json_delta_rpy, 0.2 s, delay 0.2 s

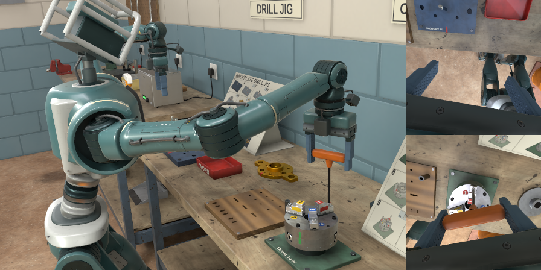R 552 -366 230, 2 1 -100, 56 -83 0, 83. L 270 318 311, 0 0 -100, 0 -100 0, 110. Base. Camera 48 -1234 628, 22 93 -31, 97 -25 -7

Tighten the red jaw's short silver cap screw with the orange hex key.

{"right": {"position": {"x": -0.2, "y": -0.4, "z": 1.1}, "rotation": {"roll": 0.2, "pitch": -0.1, "yaw": 16.6}, "grip": 0.67}}
